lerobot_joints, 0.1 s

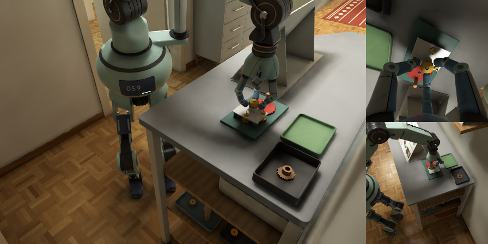R joints -37 29 91 -8 51 -167, 412 325 72, 1 1 -100, -88 -48 -1, 33, tips 0 -24 146, 21 12 146, -21 12 146. Torso joints 191. Base. Camera 958 10 510, -74 14 -65, 20 98 -1
{"j1.pos": -37.2, "j2.pos": 29.0, "j3.pos": 91.1, "j4.pos": -7.9, "j5.pos": 51.1, "j6.pos": -167.2, "grip.pos": 23, "thumb_x.pos": 0.0, "thumb_y.pos": -24.2, "thumb_z.pos": 146.4, "index_x.pos": 20.9, "index_y.pos": 12.4, "index_z.pos": 146.4, "middle_x.pos": -21.3, "middle_y.pos": 11.8, "middle_z.pos": 146.4, "t1.pos": 190.5, "forward.pos": 0.0, "left.pos": 0.0, "turn_left.pos": 0.0}

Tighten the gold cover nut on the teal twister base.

{"j1.pos": -37.2, "j2.pos": 28.9, "j3.pos": 91.2, "j4.pos": -7.9, "j5.pos": 50.9, "j6.pos": -167.4, "grip.pos": 23, "thumb_x.pos": 0.0, "thumb_y.pos": -24.3, "thumb_z.pos": 146.4, "index_x.pos": 20.7, "index_y.pos": 12.2, "index_z.pos": 146.3, "middle_x.pos": -21.5, "middle_y.pos": 11.8, "middle_z.pos": 146.4, "t1.pos": 190.5, "forward.pos": 0.0, "left.pos": -0.3, "turn_left.pos": 0.0}
